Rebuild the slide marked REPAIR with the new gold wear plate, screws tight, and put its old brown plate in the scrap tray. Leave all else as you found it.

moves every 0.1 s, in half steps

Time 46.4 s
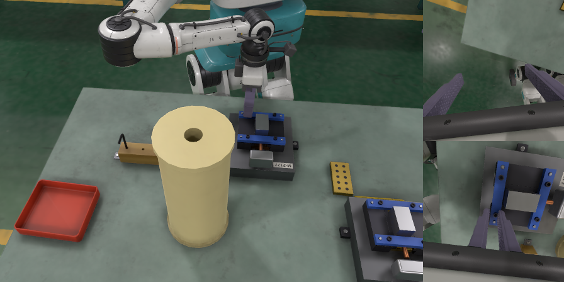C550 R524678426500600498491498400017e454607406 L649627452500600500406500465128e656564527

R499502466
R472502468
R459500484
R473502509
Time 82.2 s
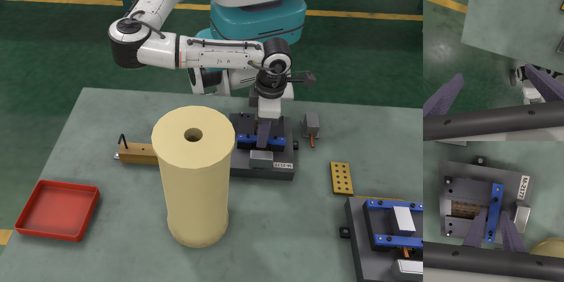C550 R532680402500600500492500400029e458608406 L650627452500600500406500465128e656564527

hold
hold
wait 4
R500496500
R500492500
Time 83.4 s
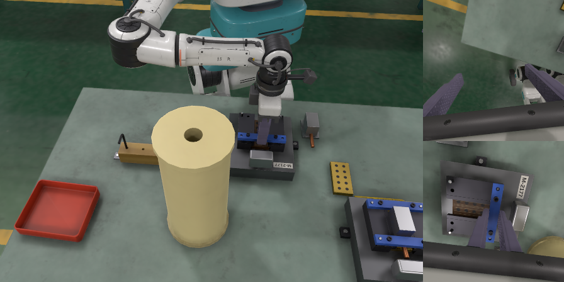C550 R532679402500600500492500400019e458607405 L650627452500600500406500465128e656564527

R500492500
hold
hold
R500500500
R500498500
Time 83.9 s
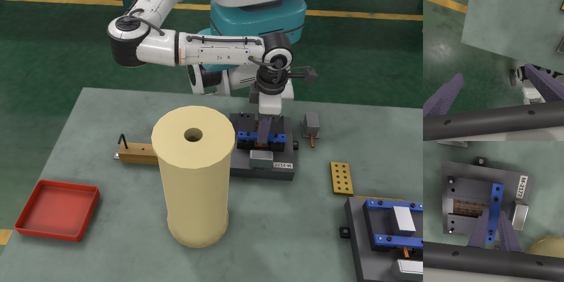C550 R532678402500600500492500400019e457607405 L650627452500600500406500465128e656563527

R500486500
R500470500
R500456500
R497452499
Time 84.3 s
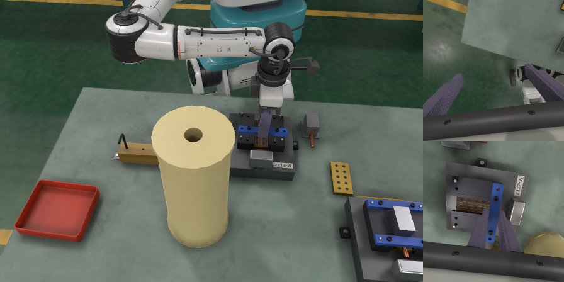C550 R532670402500600500492500400019e457604406 L650627452500600500406500465128e656564527

R487466501
R473482502500506500500
R455492507500530500500
R440498512500558500500e440496522
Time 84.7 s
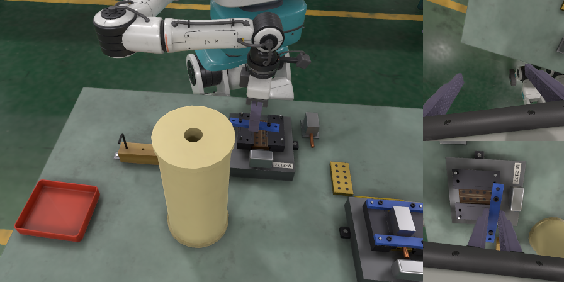C550 R525667403500600500476500403019e451603407 L650627452500600500406500465128e656564527

R424508510500578500500e425496533
R415516503500588500500
R411518493500592500500
R410520487503594501500
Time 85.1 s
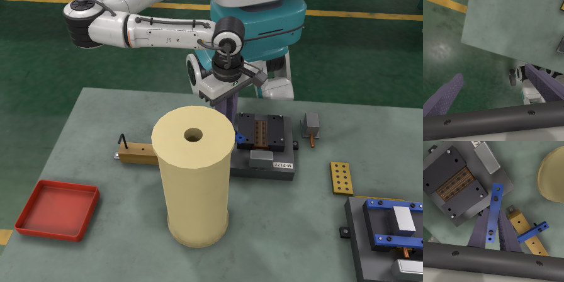C550 R508670403500600499426500433019e434603417 L650627452500600500406500465128e656564527

R413522482503594501500
R418522475500592500500
R436522475498576501500
R456524477499556503500
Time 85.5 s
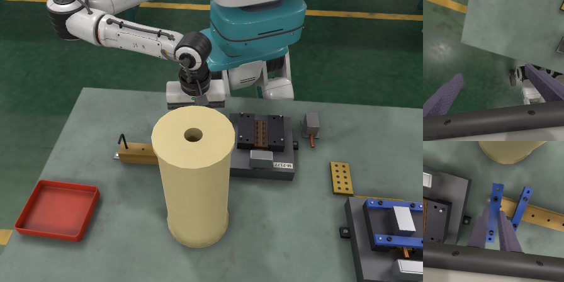C550 R489676398500600500400500499019e421606428 L650627452500600500406500465128e656564527

R477534486501532502500
R494542496e498504501
R500540500e503500497
R502532499e505504496
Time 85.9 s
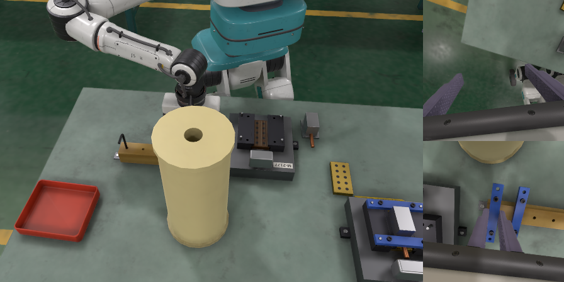C550 R488685397500600500400500508019e420607428 L650627452500600500406500465128e656564527

R500522500
R500514500
R500506500
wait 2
R500502500500500500513
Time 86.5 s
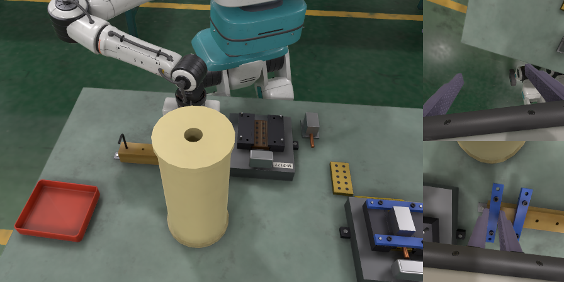C550 R488687397500600500400500508019e421608428 L650627452500600500406500465128e656563527

hold
hold
hold
hold
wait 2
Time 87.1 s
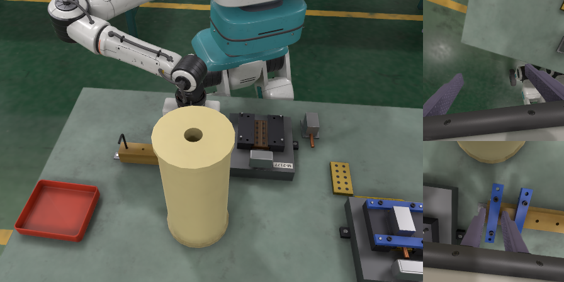C550 R488688397500600500400500508032e421608428 L650627452500600500406500465128e656564527

hold
R500476500
R503454503500496500540
R520452518500470500540
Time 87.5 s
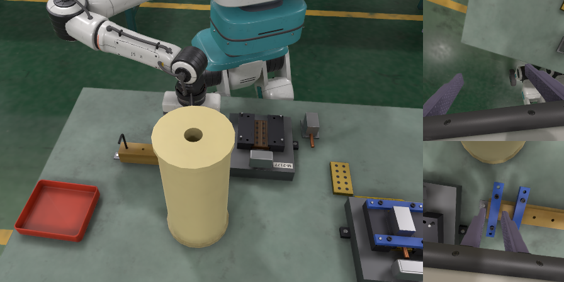C550 R488682397500600500400500507032e420607428 L650627452500600500406500465128e656563527

R543460532500442500540
R569470543500422500540
R586480547500412500540
R594488544500408500540e575492439
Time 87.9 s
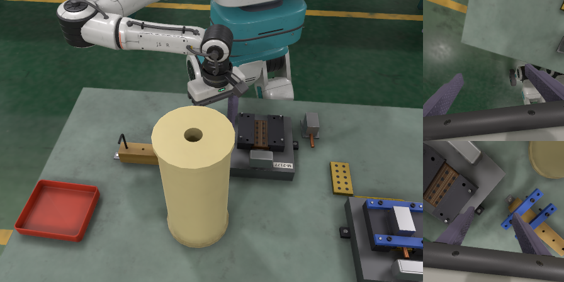C550 R505675407500600500417500445088e428606421 L650627452500600500406500465128e656563527

R598492538500406500534
R601494530500406500500
R600498522502410499500
R587502512502424499500
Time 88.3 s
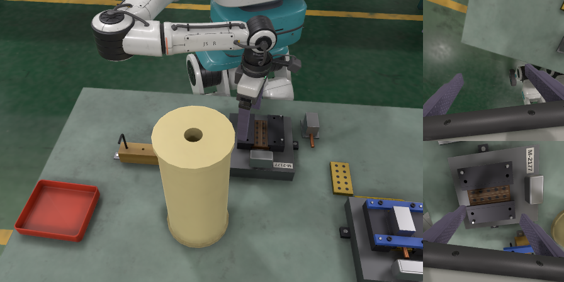C550 R524674412499600500465500406112e449605408 L650627452500600500406500465128e656563527

R565506506500442500500
R535506501499468498500e535496490
hold
hold
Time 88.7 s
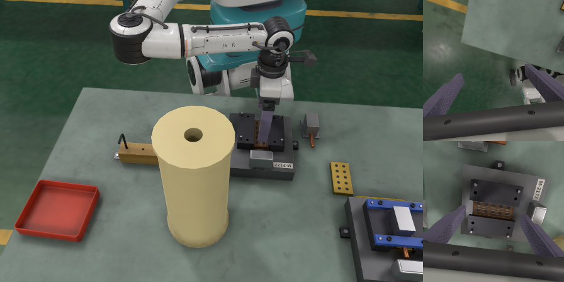C550 R533675413499600500492500400112e459605405 L650627452500600500406500465128e656563527

hold
R500520500
R500540500
R500548500
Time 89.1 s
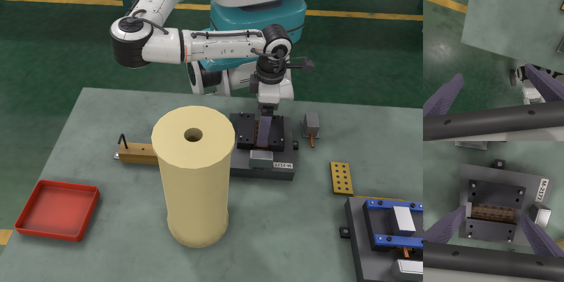C550 R533681413500600500492500400112e459607405 L650627452500600500406500465128e656564527

R500546500
R498534501
R500518500
hold
